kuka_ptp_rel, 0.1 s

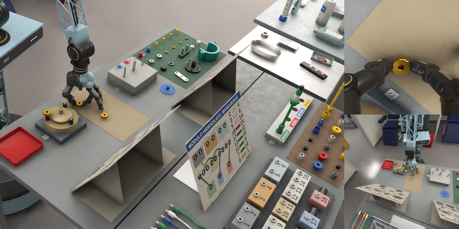R joints -8 26 -11 135 14 20 -45, 506 -15 23, 0 0 -100, 87 50 0, 23, tips 0 -25 175, 30 94 176, 0 22 178, -30 94 176. Torso joints 500. Base. Camera 1143 -1217 1239, -13 73 -67, 93 33 18

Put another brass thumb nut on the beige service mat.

PTP_REL {A1 -0.05, A2 -0.08, A3 -0.04, A4 0.00, A5 -0.04, A6 0.08, A7 0.05}
GRIP(22.9)
SET_thumb({thumb_x 0.0, thumb_y -3.0, thumb_z 0.5})
SET_middle({middle_x 0.0, middle_y 4.7, middle_z 1.2})
